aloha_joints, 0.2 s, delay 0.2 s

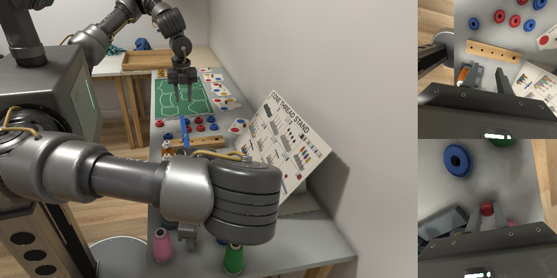R joints 95 34 -124 134 -64 -18 -155, 358 -246 26, 0 0 -100, -35 -94 0, 27. L joints 127 35 -117 125 -69 22 82, 439 240 242, 0 0 -100, 100 -9 0, 38. Torso joints 697. Base. Camera 291 -661 675, 22 79 -57, 96 -27 1
[2.212, 0.606, -2.036, 2.181, -1.211, 0.381, 1.430, 0.35, 1.666, 0.594, -2.163, 2.340, -1.115, -0.307, -2.708, 0.24, 0.697, 0.000, 0.000, 0.000]

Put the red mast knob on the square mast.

[2.209, 0.605, -2.037, 2.182, -1.209, 0.378, 1.430, 0.35, 1.902, 0.608, -2.089, 2.458, -1.161, -0.072, -2.594, 0.00, 0.698, 0.000, 0.000, 0.000]
